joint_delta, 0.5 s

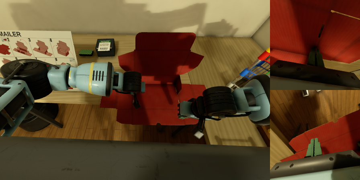R joints 117 54 -119 135 -119 63 -86, 365 -201 850, 18 12 -98, 9 99 13, 1. L joints 98 16 -100 98 -133 78 -87, 518 27 818, 44 2 -90, -4 100 0, 3. Torso joints 434. Base. Head 2 56. Camera 169 3 1333, 56 2 -82, 4 -100 0

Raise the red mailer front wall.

R385499457534297494630505 L493498494491498491495502
